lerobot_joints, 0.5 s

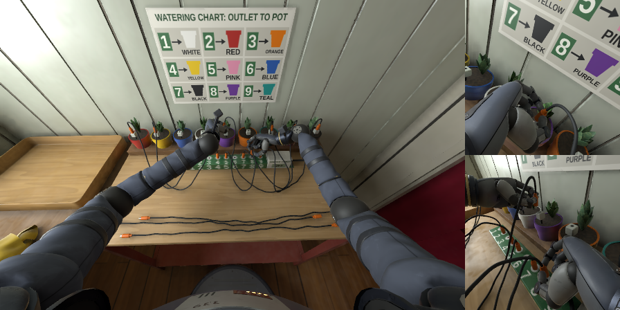R joints 42 20 -26 66 81 -72 -10, 610 -83 71, -35 58 -73, 83 56 5, 2, tips 17 35 106, 19 57 108, 7 45 62, -10 44 55, -22 42 51. L joints 49 21 -60 91 -5 -61 135, 703 31 156, 64 -61 -47, -70 -72 -1, 1, tips 16 -35 106, 19 -58 108, 7 -45 63, -10 -43 56, -22 -42 51. Torso joints 683. Base. Head 0 48. Camera 129 0 592, 67 0 -74, 0 -100 0
{"right_j1.pos": 42.4, "right_j2.pos": 19.6, "right_j3.pos": -25.8, "right_j4.pos": 65.7, "right_j5.pos": 81.1, "right_j6.pos": -72.1, "right_j7.pos": -9.8, "right_grip.pos": 2, "right_thumb_x.pos": 17.0, "right_thumb_y.pos": 34.5, "right_thumb_z.pos": 106.1, "right_index_x.pos": 18.8, "right_index_y.pos": 57.5, "right_index_z.pos": 108.1, "right_middle_x.pos": 6.7, "right_middle_y.pos": 45.0, "right_middle_z.pos": 62.2, "right_ring_x.pos": -9.9, "right_ring_y.pos": 43.7, "right_ring_z.pos": 55.5, "right_little_x.pos": -22.1, "right_little_y.pos": 41.7, "right_little_z.pos": 50.7, "left_j1.pos": 49.4, "left_j2.pos": 20.7, "left_j3.pos": -59.7, "left_j4.pos": 90.8, "left_j5.pos": -5.5, "left_j6.pos": -60.8, "left_j7.pos": 134.8, "left_grip.pos": 1, "left_thumb_x.pos": 16.3, "left_thumb_y.pos": -35.5, "left_thumb_z.pos": 106.0, "left_index_x.pos": 19.3, "left_index_y.pos": -57.9, "left_index_z.pos": 107.8, "left_middle_x.pos": 6.5, "left_middle_y.pos": -44.6, "left_middle_z.pos": 62.7, "left_ring_x.pos": -9.8, "left_ring_y.pos": -43.1, "left_ring_z.pos": 56.2, "left_little_x.pos": -22.1, "left_little_y.pos": -41.8, "left_little_z.pos": 51.2, "t1.pos": 682.6, "forward.pos": 0.0, "left.pos": 0.0, "turn_left.pos": 0.0, "pan.pos": -0.1, "tilt.pos": 48.0}

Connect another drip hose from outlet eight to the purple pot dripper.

{"right_j1.pos": 42.2, "right_j2.pos": 18.8, "right_j3.pos": -24.5, "right_j4.pos": 62.5, "right_j5.pos": 83.6, "right_j6.pos": -72.6, "right_j7.pos": -12.0, "right_grip.pos": 0, "right_thumb_x.pos": 17.6, "right_thumb_y.pos": 39.8, "right_thumb_z.pos": 103.9, "right_index_x.pos": 19.8, "right_index_y.pos": 52.4, "right_index_z.pos": 105.8, "right_middle_x.pos": 6.7, "right_middle_y.pos": 45.0, "right_middle_z.pos": 62.6, "right_ring_x.pos": -10.1, "right_ring_y.pos": 43.0, "right_ring_z.pos": 56.0, "right_little_x.pos": -21.8, "right_little_y.pos": 41.7, "right_little_z.pos": 50.7, "left_j1.pos": 48.9, "left_j2.pos": 19.2, "left_j3.pos": -59.6, "left_j4.pos": 88.5, "left_j5.pos": -8.0, "left_j6.pos": -59.6, "left_j7.pos": 136.4, "left_grip.pos": 0, "left_thumb_x.pos": 18.4, "left_thumb_y.pos": -38.6, "left_thumb_z.pos": 104.8, "left_index_x.pos": 19.7, "left_index_y.pos": -52.8, "left_index_z.pos": 104.7, "left_middle_x.pos": 6.6, "left_middle_y.pos": -44.4, "left_middle_z.pos": 63.3, "left_ring_x.pos": -10.0, "left_ring_y.pos": -42.5, "left_ring_z.pos": 55.9, "left_little_x.pos": -21.5, "left_little_y.pos": -41.0, "left_little_z.pos": 51.8, "t1.pos": 682.6, "forward.pos": 0.0, "left.pos": 0.0, "turn_left.pos": 0.0, "pan.pos": -0.1, "tilt.pos": 48.0}
